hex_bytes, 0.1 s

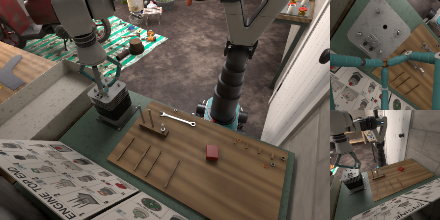R -242 468 471, 0 100 0, 96 0 -29, 10, tips 0 -11 165, 10 6 167, -10 6 167. Base. Camera 662, -6 78 62, 100 7 0

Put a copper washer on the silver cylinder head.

82D73B7C580681581DFFF800800800800800800800800800800800800
